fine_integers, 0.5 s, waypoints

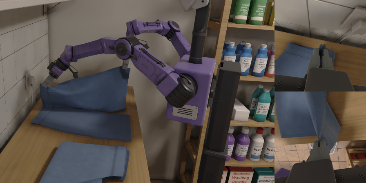R 413 -35 1129, 9 23 -97, 41 -89 -18, 2. L 754 180 1033, 56 26 -79, 42 -91 0, 8. Base. Camera -63 1261 1492, 28 -90 -34, -94 -32 8
41326,-3548,112919,-28616,-6056,-2006,236,75393,17952,103305,-27777,-6078,-9528,823,0,0,0

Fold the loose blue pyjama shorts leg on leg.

40918,-6694,112983,-28878,-4975,-2091,0,76515,12116,103322,-28157,-5073,-9788,604,-11,0,531
